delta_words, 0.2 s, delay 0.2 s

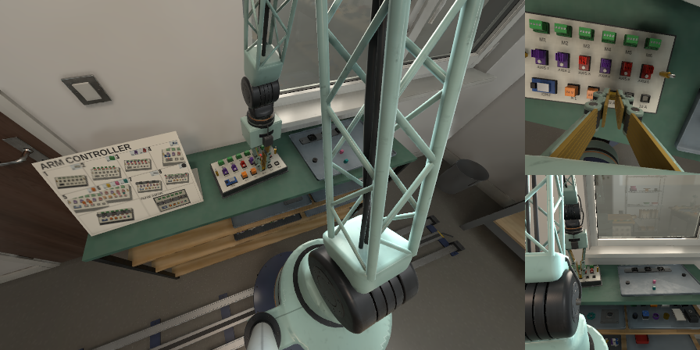R -2 601 481, 2 100 0, 89 -2 45, 13. Base. Camera 1495, 0 82 58, 100 0 0

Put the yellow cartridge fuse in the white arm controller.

R down 8 tipaway 0 close 13 B500500500
